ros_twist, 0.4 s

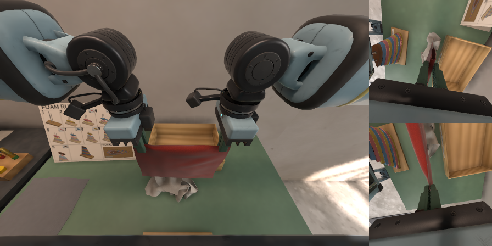R 356 -101 320, -1 0 -100, 100 1 -1, 2. L 355 111 324, 0 0 -100, 100 1 0, 12. Base. Head 0 43. Camera 159 0 587, 73 0 -68, 0 -100 0

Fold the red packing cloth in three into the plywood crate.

right_twist: {linear: {x: 0.111, y: -0.010, z: 0.019}, angular: {x: 0.00, y: 0.00, z: 0.00}}
right_gripper: {position: 0.004}
left_twist: {linear: {x: 0.112, y: -0.010, z: 0.019}, angular: {x: 0.00, y: 0.00, z: 0.00}}
left_gripper: {position: 0.009}
cmd_vel: {linear: {x: 0.000, y: 0.000}, angular: {z: 0.000}}
head: {pan: 0.00, tilt: 0.00}
